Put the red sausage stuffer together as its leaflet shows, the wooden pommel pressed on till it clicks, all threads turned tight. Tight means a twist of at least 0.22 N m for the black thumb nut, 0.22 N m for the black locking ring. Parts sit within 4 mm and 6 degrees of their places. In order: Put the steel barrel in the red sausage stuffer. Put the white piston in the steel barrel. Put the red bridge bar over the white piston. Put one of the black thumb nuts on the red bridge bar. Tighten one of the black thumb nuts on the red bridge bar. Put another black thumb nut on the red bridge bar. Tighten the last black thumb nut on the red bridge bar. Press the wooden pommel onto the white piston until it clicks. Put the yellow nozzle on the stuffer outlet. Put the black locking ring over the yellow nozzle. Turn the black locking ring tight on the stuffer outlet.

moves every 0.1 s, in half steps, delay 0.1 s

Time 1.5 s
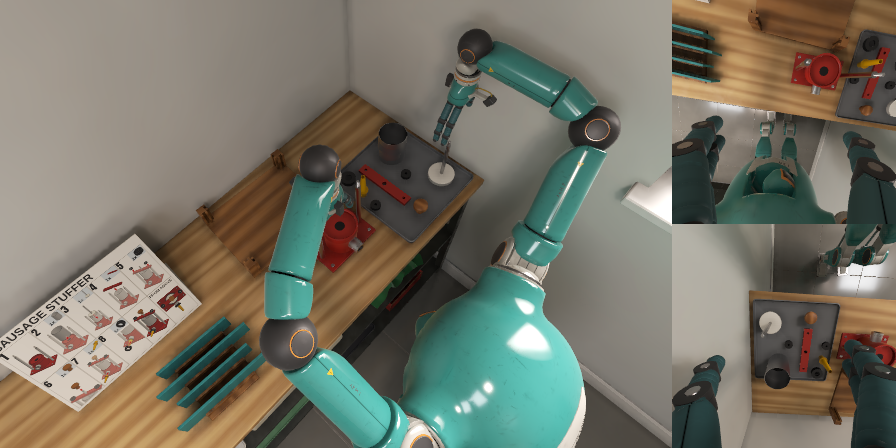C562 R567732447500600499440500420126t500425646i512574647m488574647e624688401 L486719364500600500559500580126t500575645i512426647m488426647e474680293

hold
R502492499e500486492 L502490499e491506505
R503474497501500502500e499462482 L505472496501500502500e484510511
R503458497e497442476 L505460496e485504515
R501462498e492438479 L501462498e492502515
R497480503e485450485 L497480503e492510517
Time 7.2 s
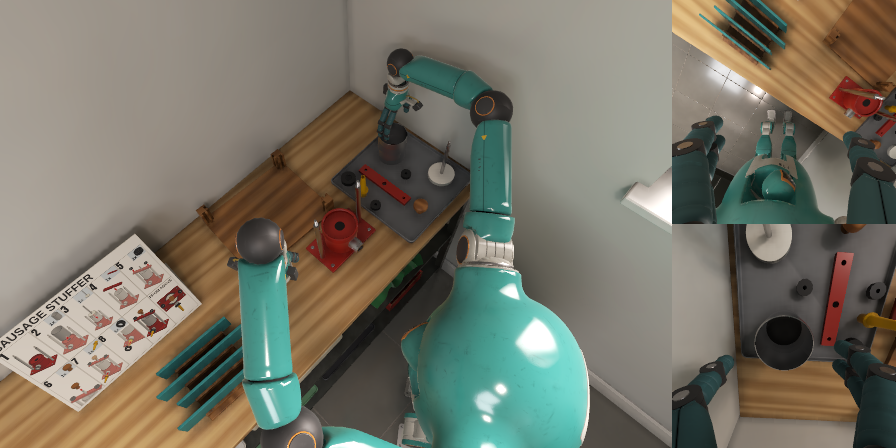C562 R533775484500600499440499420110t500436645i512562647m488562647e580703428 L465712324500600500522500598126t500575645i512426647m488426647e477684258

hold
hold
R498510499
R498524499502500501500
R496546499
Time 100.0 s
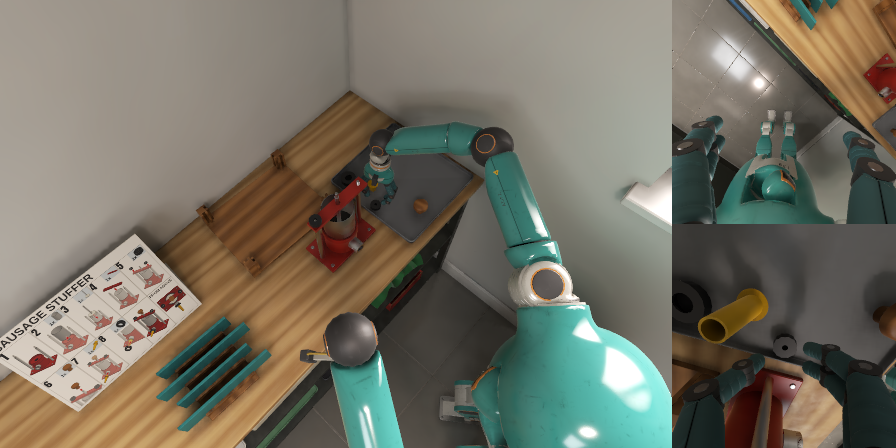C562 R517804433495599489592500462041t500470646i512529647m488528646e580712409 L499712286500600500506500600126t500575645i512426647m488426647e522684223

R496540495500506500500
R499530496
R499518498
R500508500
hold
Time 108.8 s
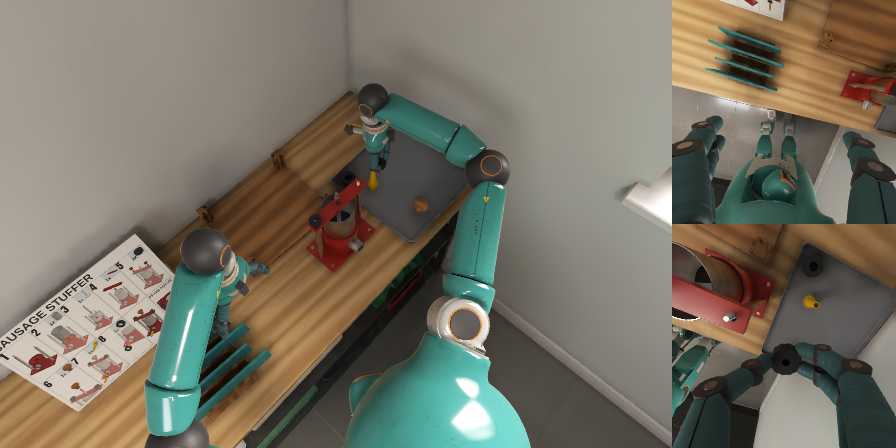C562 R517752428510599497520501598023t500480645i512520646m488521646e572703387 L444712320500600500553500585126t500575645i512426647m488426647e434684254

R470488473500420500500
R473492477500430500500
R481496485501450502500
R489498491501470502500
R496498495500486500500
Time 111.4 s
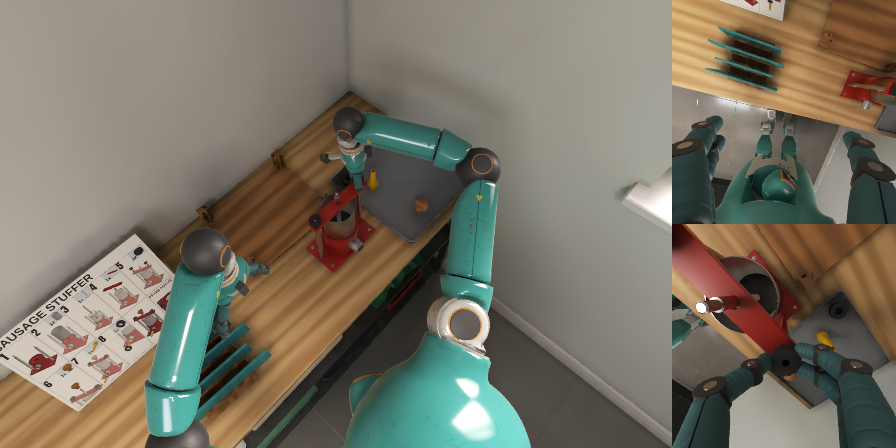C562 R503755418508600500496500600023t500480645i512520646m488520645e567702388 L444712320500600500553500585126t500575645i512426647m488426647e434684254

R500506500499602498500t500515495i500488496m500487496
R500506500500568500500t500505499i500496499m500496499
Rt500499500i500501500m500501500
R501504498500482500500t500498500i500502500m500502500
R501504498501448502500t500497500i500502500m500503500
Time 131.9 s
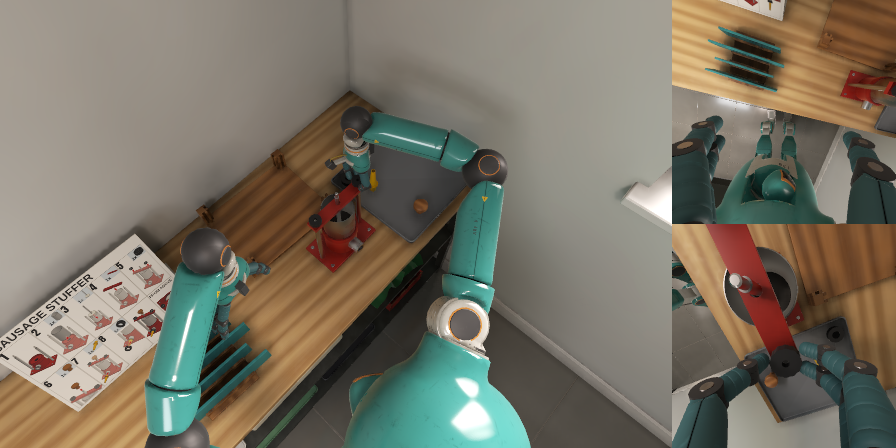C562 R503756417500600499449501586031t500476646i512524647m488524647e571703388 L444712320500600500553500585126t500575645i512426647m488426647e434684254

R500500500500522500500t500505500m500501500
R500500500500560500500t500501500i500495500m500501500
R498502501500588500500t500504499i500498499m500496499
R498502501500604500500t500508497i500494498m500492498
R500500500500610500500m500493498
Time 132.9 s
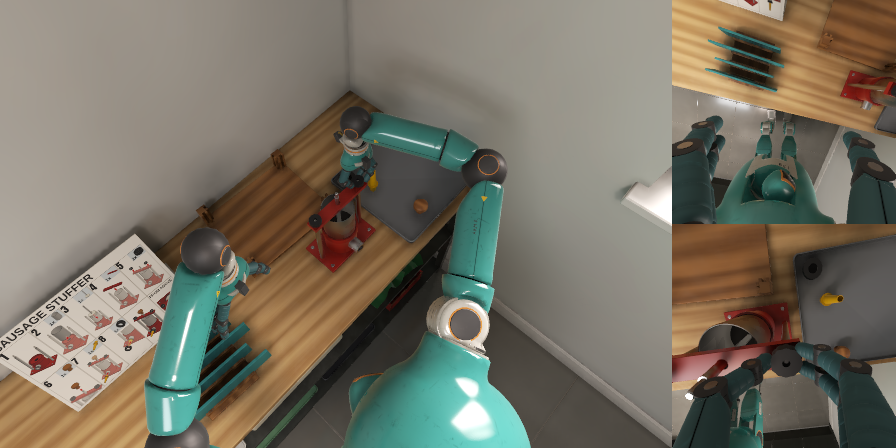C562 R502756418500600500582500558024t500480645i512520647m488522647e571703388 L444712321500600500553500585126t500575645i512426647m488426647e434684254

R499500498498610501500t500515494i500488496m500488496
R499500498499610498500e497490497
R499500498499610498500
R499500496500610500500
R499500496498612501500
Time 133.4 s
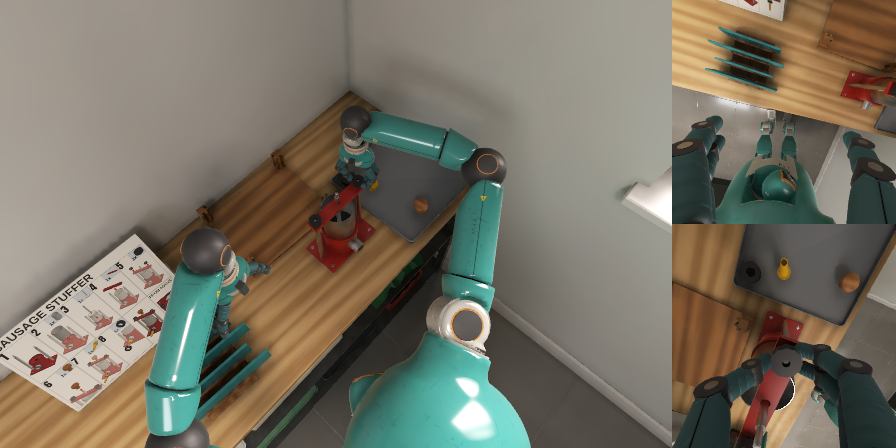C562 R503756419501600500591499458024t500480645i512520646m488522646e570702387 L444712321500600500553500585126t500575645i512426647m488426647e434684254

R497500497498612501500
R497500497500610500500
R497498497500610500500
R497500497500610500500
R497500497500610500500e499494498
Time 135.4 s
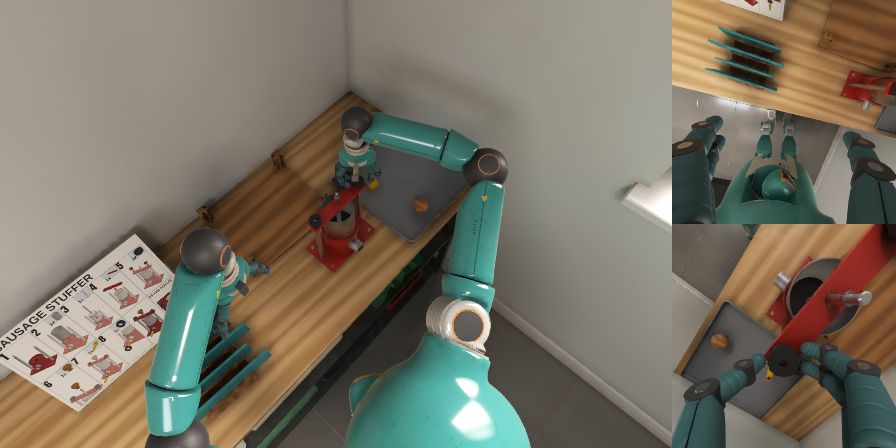C562 R503756418501600499400501502039t500471645i512527646m488527646e571701387 L444712320500600500553500585126t500575645i512426647m488426647e434684254

R501498502500440500500
R501500502500414500500
R501500502500398500500e499496498
R500500500500390500500
R498498501501390502500
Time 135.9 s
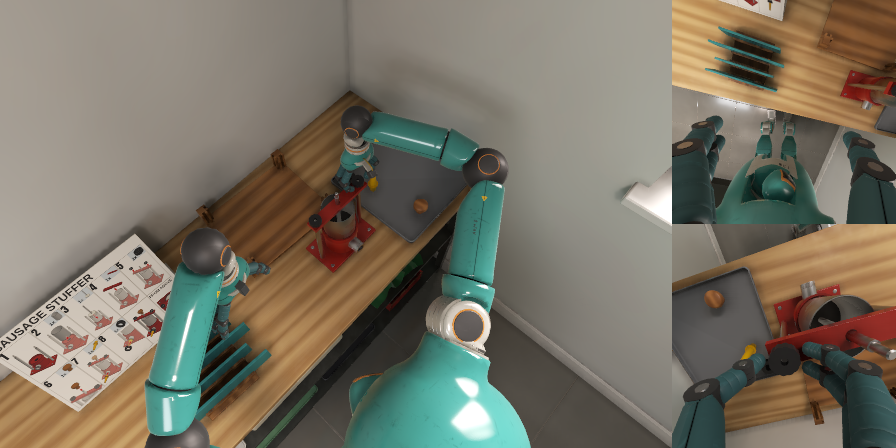C562 R503756418501600499423500436040t500471646i512528646m488528646e571701387 L444712320500600500553500585126t500575645i512426647m488426647e434684254

R498500501500390500500
R498500501500390500500
R498500501500388500500
R500500500500388500500e499494498
R498500501501390502500
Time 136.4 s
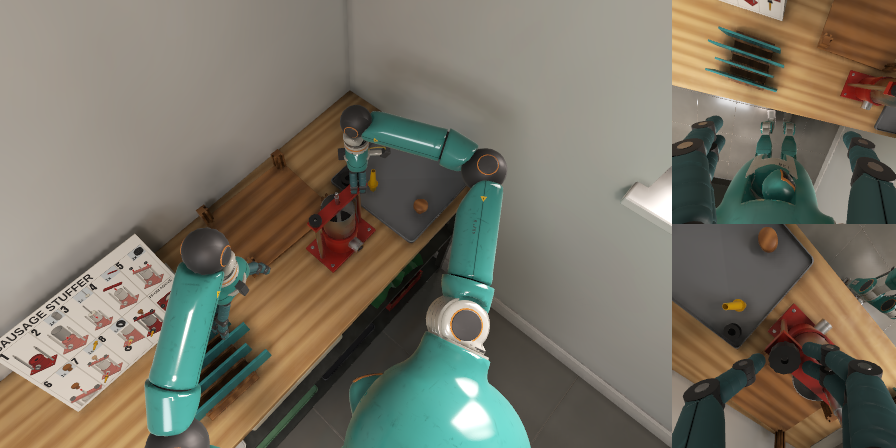C562 R503756418501600499517499401040t500471646i512528646m488528646e570702387 L444712320500600500553500585126t500575645i512426647m488426647e434684254

R498500499501390502500
R499502498502390499500
R500500500502390499500
R500500500500390500500
R499500498500388500500
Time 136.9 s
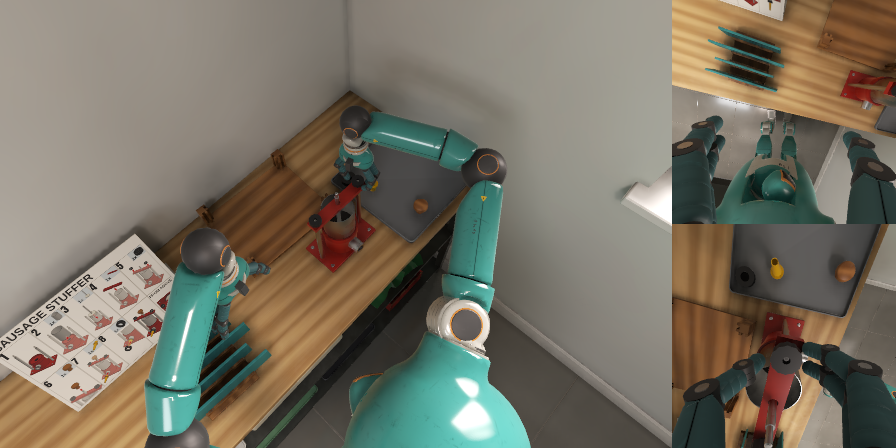C562 R502756418500600499593499464040t500471646i512528646m488528646e570702387 L444712320500600500553500585126t500575645i512426647m488426647e434684254

R499500498500388500500
R499500498500390500500e501496498
R502500499500390500500
R499498498501390502500
R502500499501390502500
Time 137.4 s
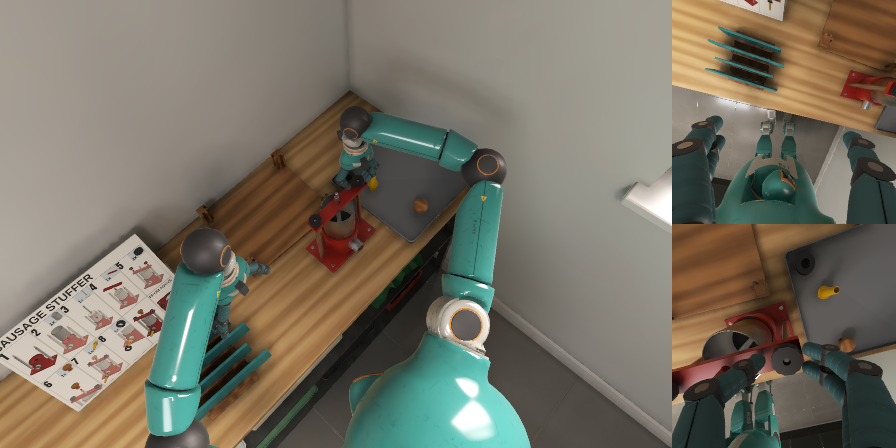C562 R502756418501600499577500563040t500471646i512528646m488528646e570702387 L444712320500600500553500585126t500575645i512426647m488426647e434684254

R502500499500390500500
R502500499500390500500
R500500500500388500500t500504500i500497500m500497500
R502500499500388500500t500505500i500495500m500495500e501496498
R502500499500394500500t500505500
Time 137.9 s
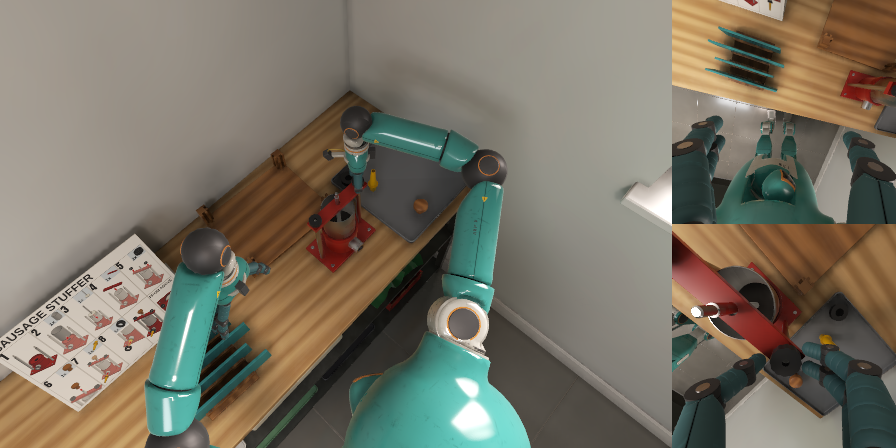C562 R503756418500600499484501599037t500473646i512527646m488527646e571704388 L444712320500600500553500585126t500575645i512426647m488426647e434684254

R500500500500428500500t500505500i500495500m500495500
R501500502500470500500t500505500i500496500m500495500
R501500502500520500500t500503500i500496500
R500500500500562500500t500500499i500496500m500501500
R498500501500590500500t500506498i500498499m500497499
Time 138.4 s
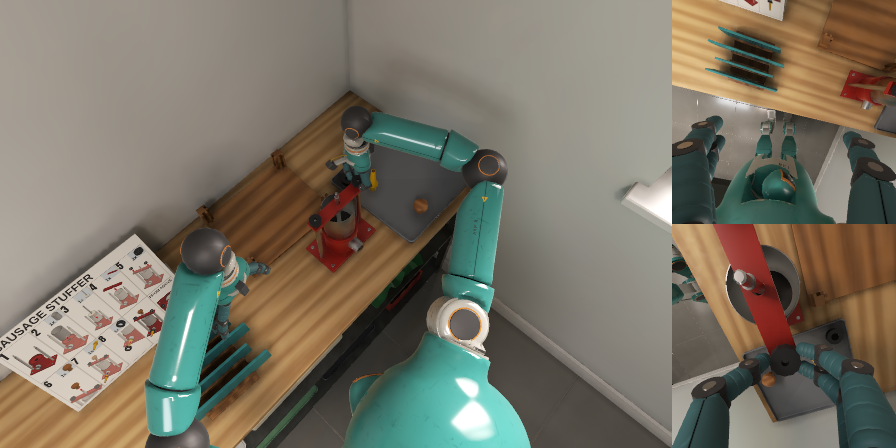C562 R503756418500600499456501590027t500477646i512521647m488522647e571703388 L444712320500600500553500585126t500575645i512426647m488426647e434684254

R498502501500606500500t500518493i500490496m500487495
R500502500500614500500t500524490i500485494m500480493
R500500500500616500500t500522491m500480493e499492498
R500500500500616500500
R500500500500616500500t500523489i500484494m500477491
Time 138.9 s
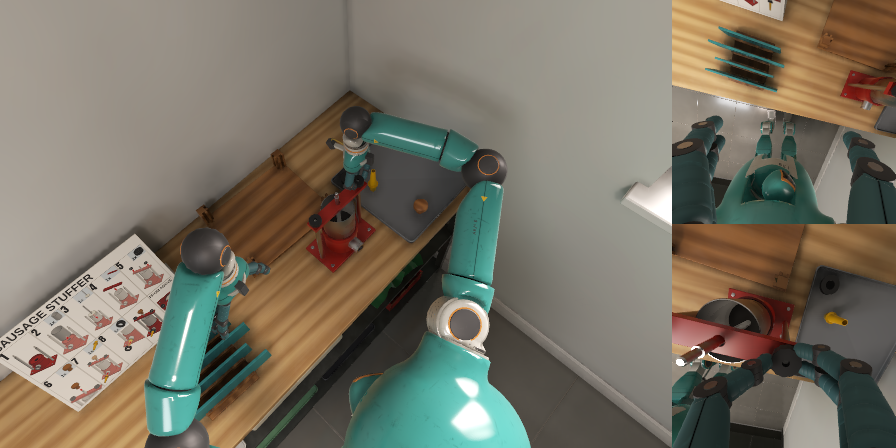C562 R502756418500600500554500584023t500481645i512518645m488522646e571703388 L444712320500600500553500585126t500575645i512426647m488426647e434684254

R499500498498614501500t500526487i500482493m500475490
R499500498498614501500t500529486i500479492m500473489
R499500498498616501500t500528486
R499500498500616500500e498494499
R499500496500614500500i500480492
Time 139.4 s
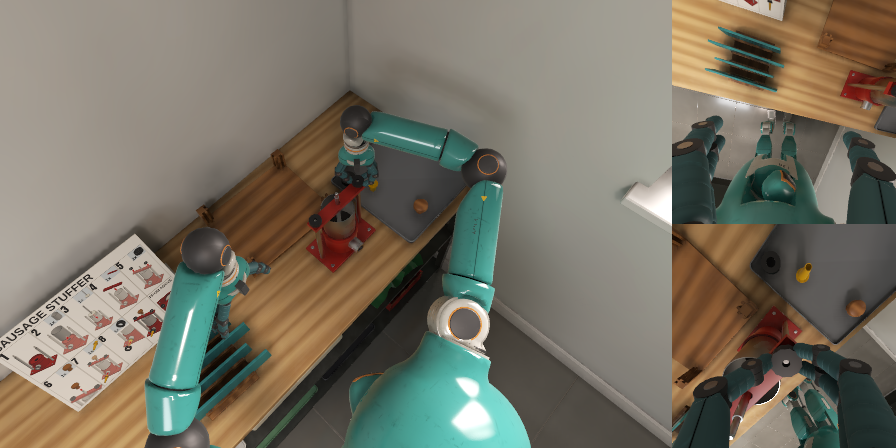C562 R503756419500600500600500491022t500481645i512518645m488522646e570703388 L444712321500600500553500585126t500575645i512426647m488426647e434684254

R499500496498614501500
R499500496498616501500
R497500497498616501500
R497500497500614500500
R497498497500614500500e501492496
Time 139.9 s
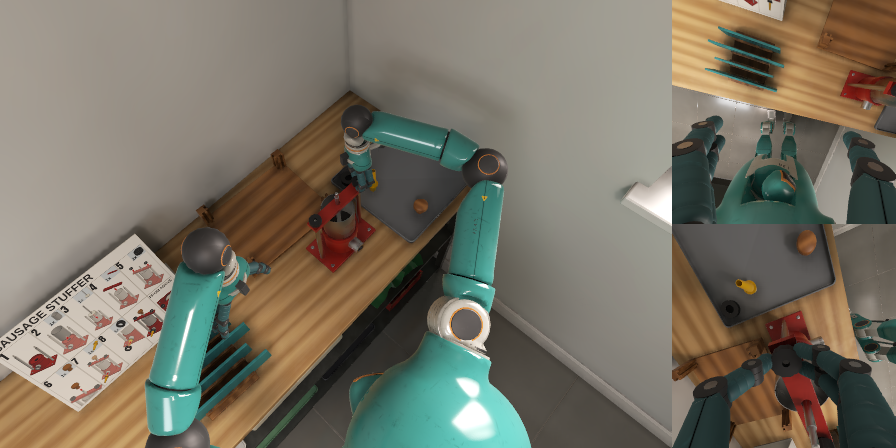C562 R503756419500600499539499408022t500481644i512518645m488522646e571702387 L445712320500600500553500585126t500575645i512426647m488426647e434684254

R495498497500614500500
R495498497500614500500
R495498497501616502500
R495500497501612502500
R494498500500588500500
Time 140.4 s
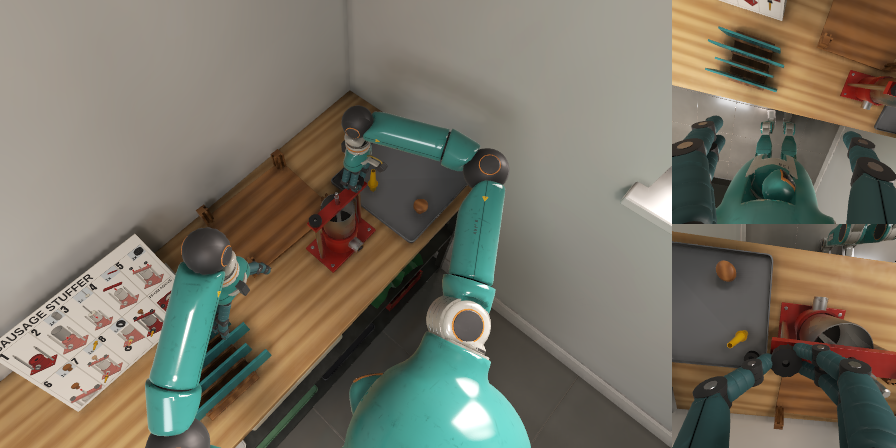C562 R504756418500600499437500423022t500481645i512518645m488522646e571702387 L445712320500600500553500585126t500575645i512426647m488426647e434684254

R494498502500560500500
R494498502501532502500
R494498502501512502500
hold
hold
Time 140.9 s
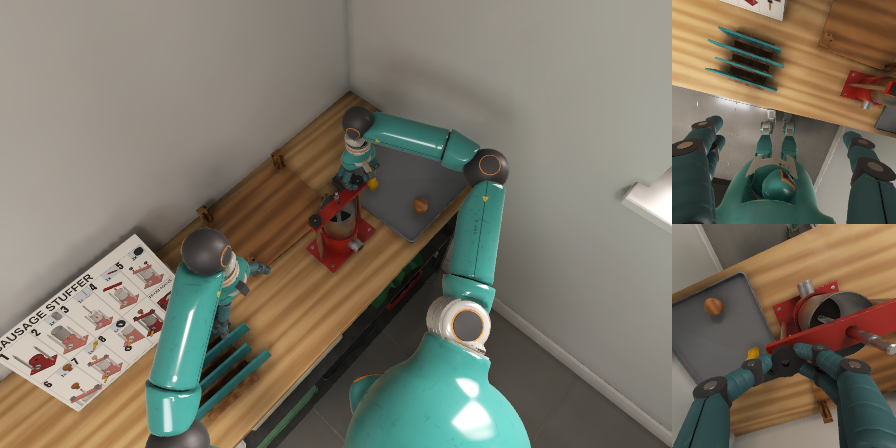C562 R504756418501600499412500452022t500481645i512518645m488522646e571702387 L445712320500600500553500585126t500575645i512426647m488426647e434684254

R494498502500526500500
R494498502500550500500e497490497
R494498502501554502500
R494498502502546501500
R496498501500528500500
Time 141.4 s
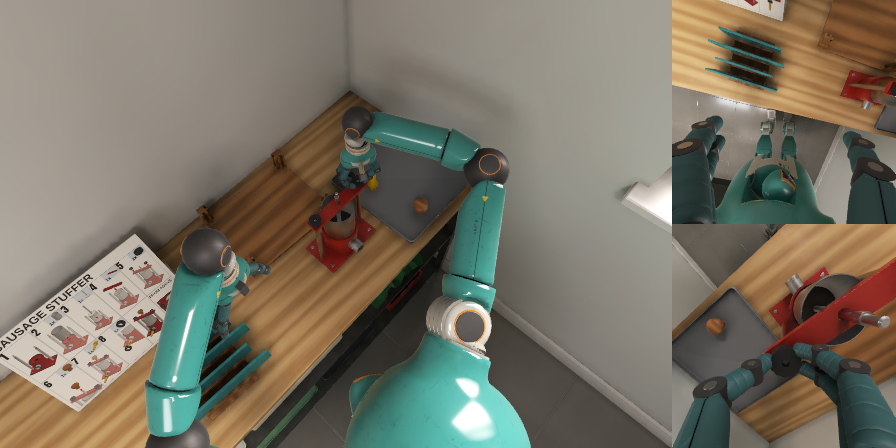C562 R504756418500600499402500482022t500481645i512517645m488522646e571701387 L445712320500600500553500585126t500575645i512426647m488426647e434684254

hold
R495498504
hold
R497498503502502501500t500522491i500485495m500479492
Rt500508498i500495499m500493498
Rt500499500i500501500m500501500
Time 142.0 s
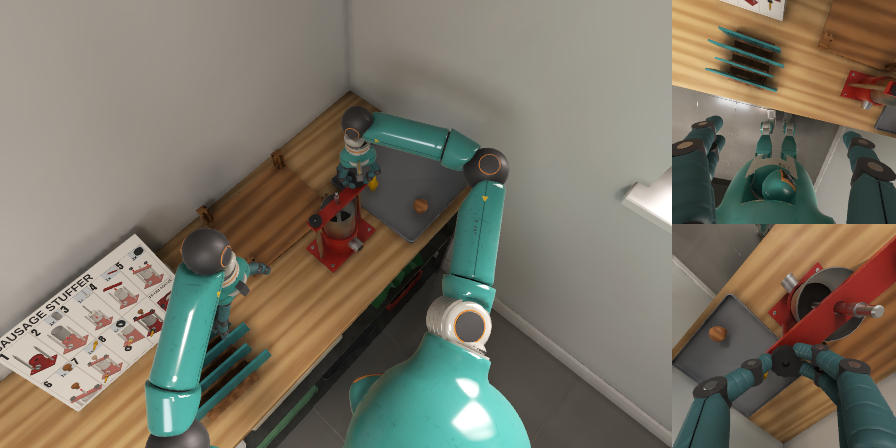C562 R504756418501600499401501489022t500480645i512517645m488522646e571701387 L445712320500600500553500585126t500575645i512426647m488426647e434684254

R497500503t500498500i500502500m500502500
Rt500498499i500504500m500503500
Rt500497499i500504500m500504500
Rt500495500i500508500m500504500
Rt500494500i500509500
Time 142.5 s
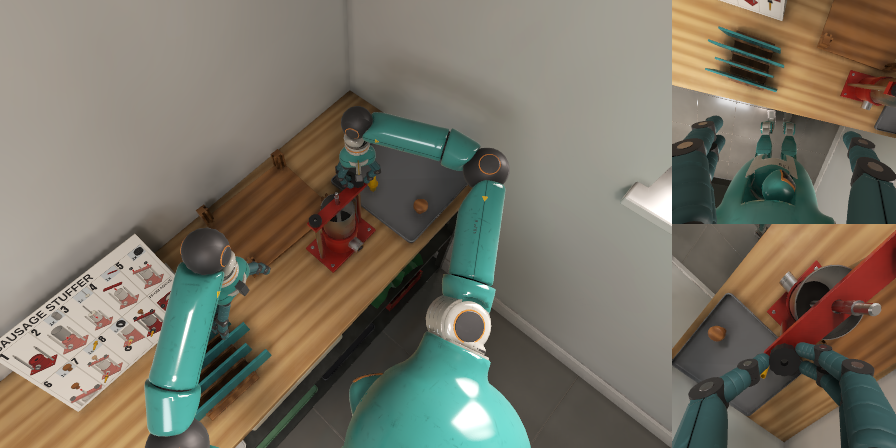C562 R503756418500600500401500490030t500476645i512521646m488525647e571701387 L444712320500600500553500585126t500575645i512426647m488426647e434684254

Rt500496501i500506501
Ri500502500m500501500
Rt500498500i500502500m500503500
Ri500501500
Rm500502500
Rt500499500
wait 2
R500486500
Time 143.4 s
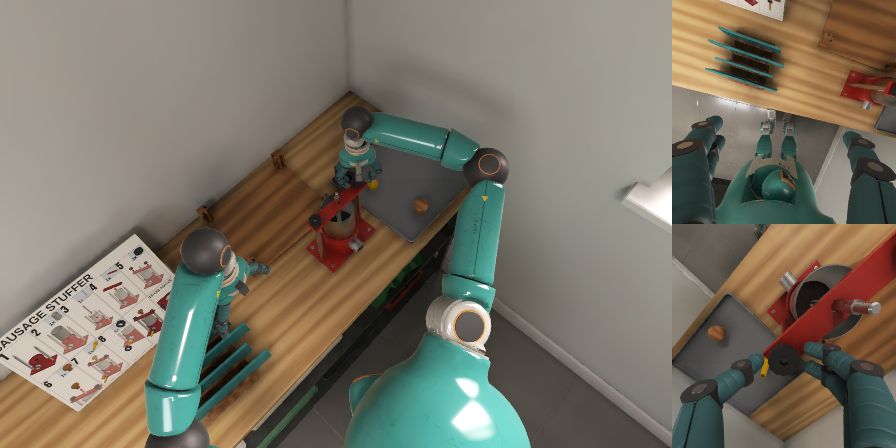C562 R503756418500600500401500490044t500469645i512530646m488530647e571701387 L444712320500600500553500585126t500575645i512426647m488426647e434684254

R499472502t500496500i500505500m500504500
R497460513500502500500t500493500i500507500m500507500
R495458528m500506500
R497476547500504500500
R500500560500506500500
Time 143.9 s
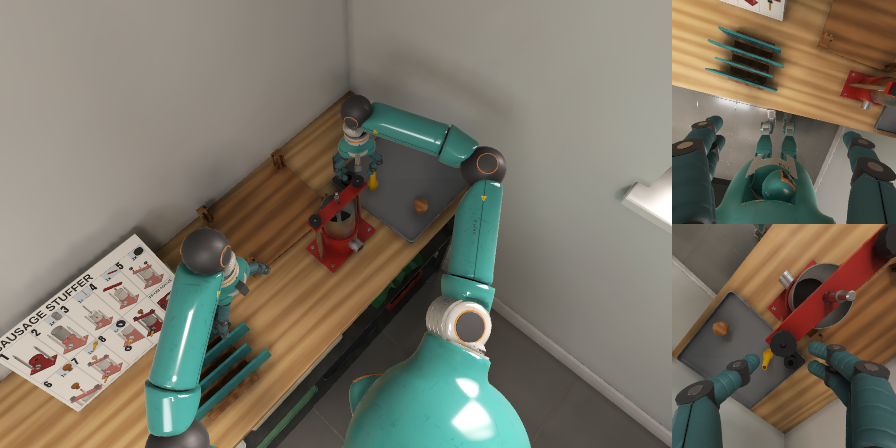C562 R503748421500600500400500491054t500464645i512535646m488535647e568699387 L444712320500600500553500585126t500575645i512426647m488426647e434684254

R512520559500506500500
R524530547500508500500
R540540530502508499500
R552548514502506499500
R563554501500506500500
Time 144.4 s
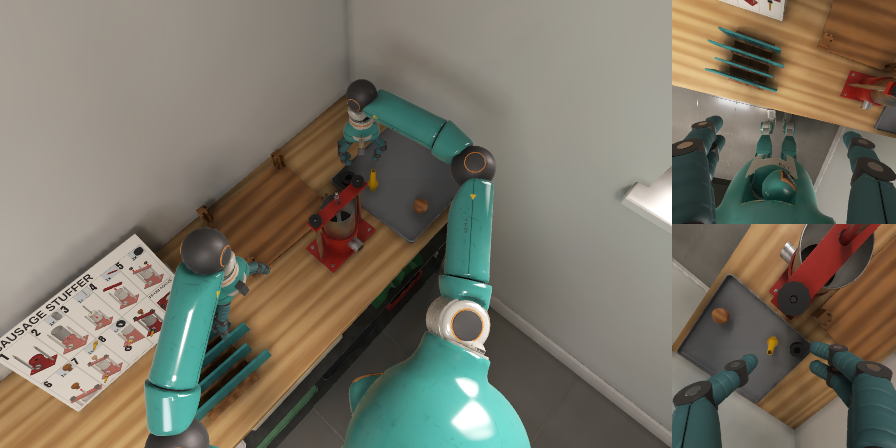C562 R507753434500600499400500497057t500462645i512536646m488536647e566701388 L444712320500600500553500585126t500575645i512426647m488426647e434684254

R571560493500508500500
R575564487500508500500
R575564485500508500500
R577564485500506500500
R577564485500506500500
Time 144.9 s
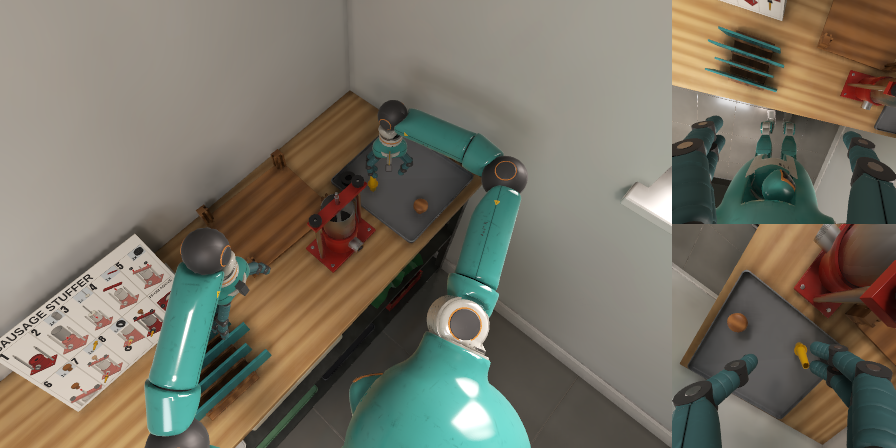C562 R527770432500600499400500504057t500462645i512536646m488536647e584707385 L444712320500600500553500585126t500575645i512426647m488426647e434684254

R575564485500508500500
R573562486500508500500e553520473
R567554487500506500500
R553544489
R538532494500504500500
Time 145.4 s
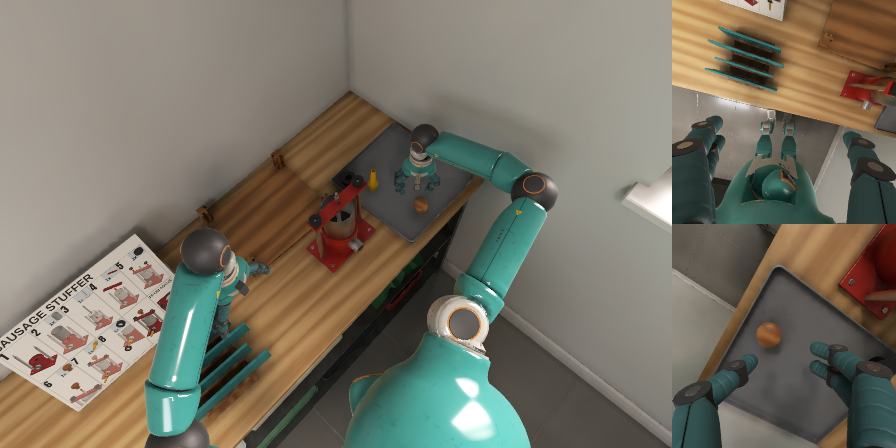C562 R547787428500600499401500511057t500462645i512536646m488536647e599712377 L444712320500600500553500585126t500575645i512426647m488426647e434684254

R524520495
hold
R502502499
hold
hold
R500508500
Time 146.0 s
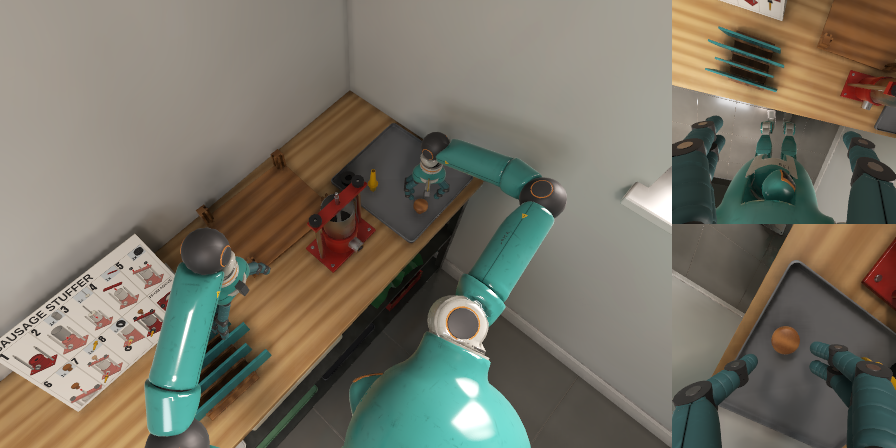C562 R553792427500600499401500512057t500462645i512536646m488536647e602713375 L444712320500600500553500585126t500575645i512426647m488426647e434684254

R500518500502500499500
R499536498
R499548498
R498550499
R498546501
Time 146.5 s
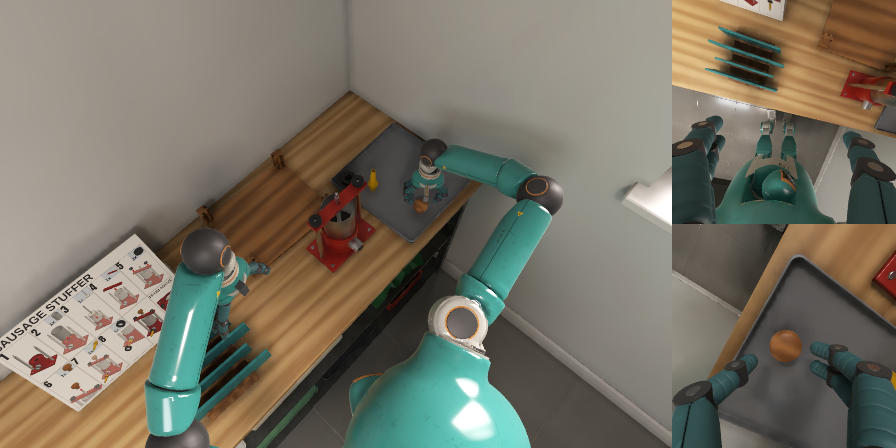C562 R552799427500600500401500512057t500462645i512536646m488536647e600712376 L444712320500600500553500585126t500575645i512426647m488426647e434684254

R500534500
R500522500e486492508
hold
R500504500
hold
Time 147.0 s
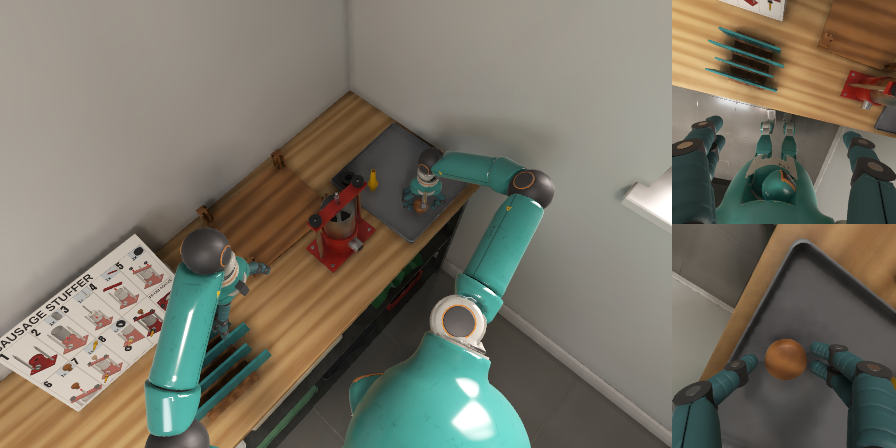C562 R552807427500600500401500512057t500462645i512536646m488536647e596711379 L444712320500600500553500585126t500575645i512426647m488426647e434684254

Rt500504500i500496500m500496500
Rt500505500i500495500m500495500
Rt500505500m500495500
Rt500505500i500495500m500495500
Rt500505500i500495500m500495500
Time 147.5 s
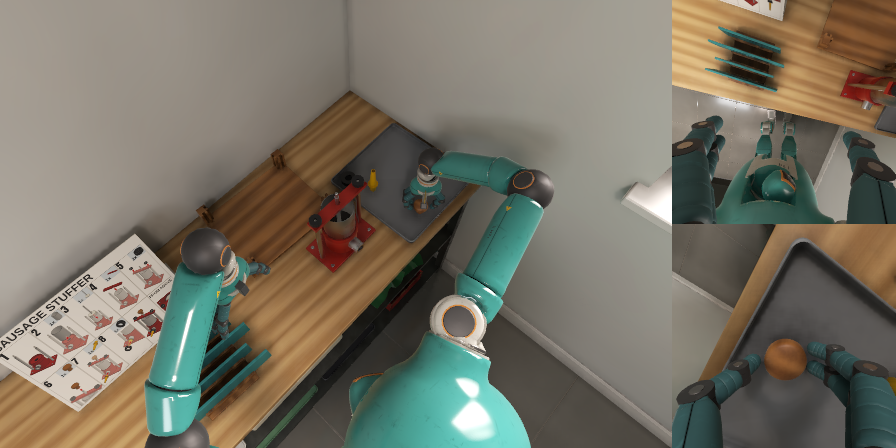C562 R552808427500600500401500512049t500466645i512532646m488532647e596711379 L444712320500600500553500585126t500575645i512426647m488426647e434684254

Rt500505500i500495500m500495500
Rt500505500i500495500m500495500
Rt500505500i500495500m500495500
Rt500501500i500499500m500499500
Rt500515495i500489497m500489497
Rt500530487i500478492m500477492
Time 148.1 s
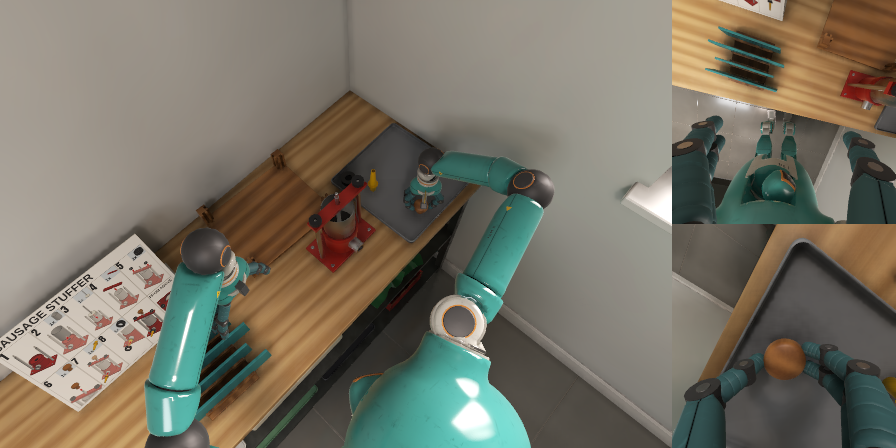C562 R552807427500600500401500512039t500471646i512527647m488527647e596711379 L444712320500600500553500585126t500575645i512426647m488426647e434684254

Rt500539480i500470488m500469487
R499498498t500537481
R499492498t500537481i500469487m500468487
R500484500
R500472500
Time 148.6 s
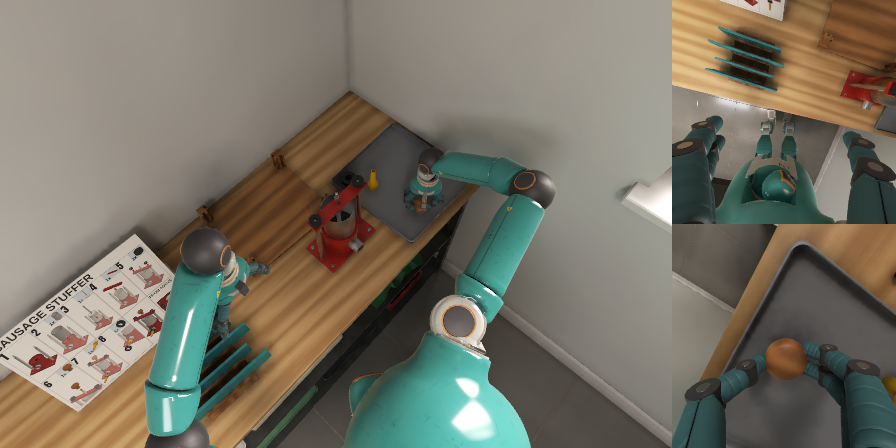C562 R552806427500600500401500512034t500475644i512526646m488526646e596711379 L444712320500600500553500585126t500575645i512426647m488426647e434684254

R500460500
R500454500
R502454499
R500466500
R500480500
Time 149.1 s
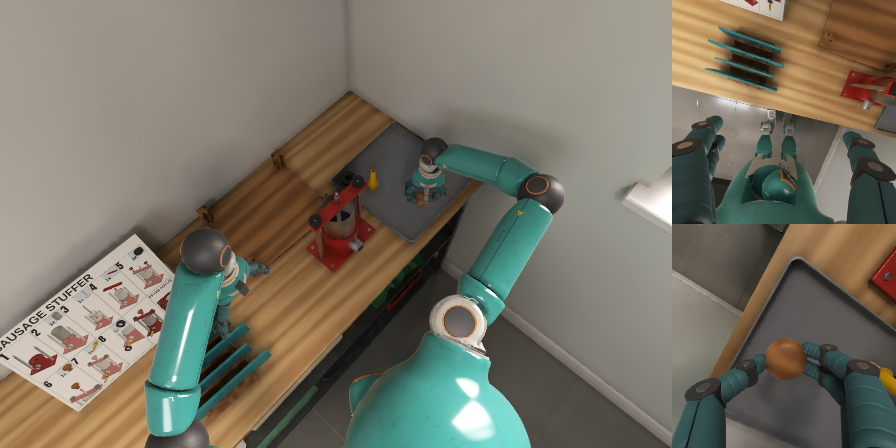C562 R552795427500600500401500512034t500475644i512526646m488526646e600710376 L444712320500600500553500585126t500575645i512426647m488426647e434684254

hold
R500498500
hold
hold
R495490497500490500500
R488476495500476500500
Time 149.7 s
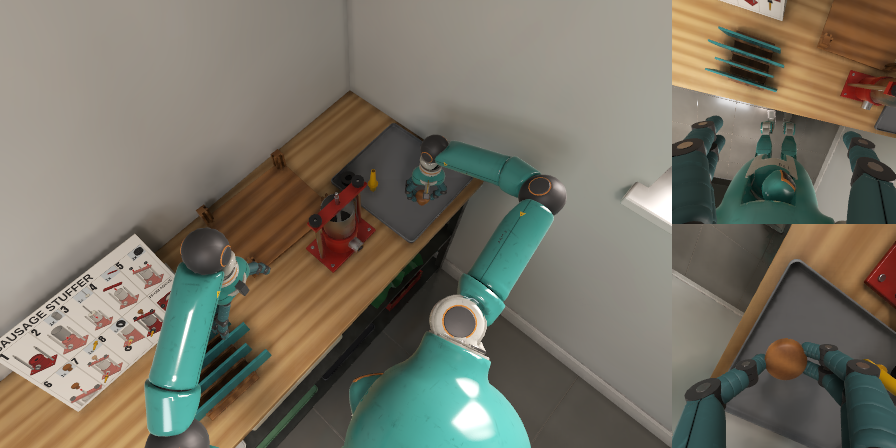C562 R552793427500600500401500511034t500475644i512526646m488526646e601710375 L444712320500600500553500585126t500575645i512426647m488426647e434684254

R478454488500458500500
R467436484500440500500
R459422480499426498500e500502500
R456414477499416498500e493504506
R454410478500412500500e488500510
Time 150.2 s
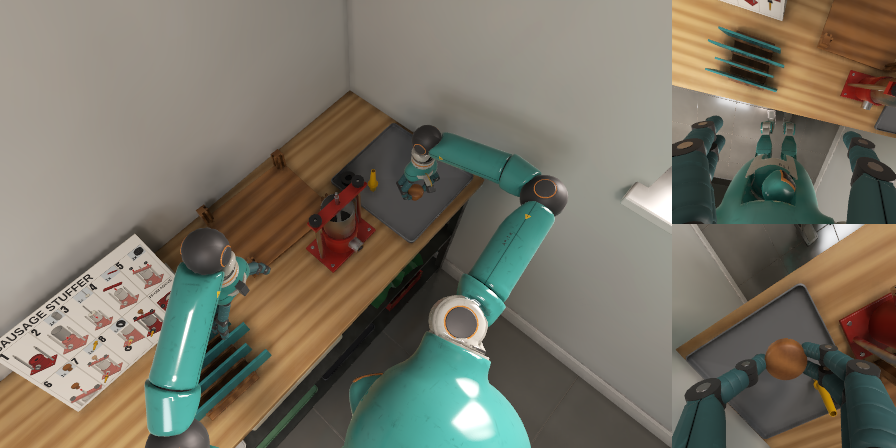C562 R544777423500600500409500459034t500475644i512526646m488526646e601710375 L444712320500600500553500585126t500575645i512426647m488426647e434684254

R454410476500412500500e479496514
R451414474499414498500
R447420475499414498500
R443426475500412500500
R439434469500412500500
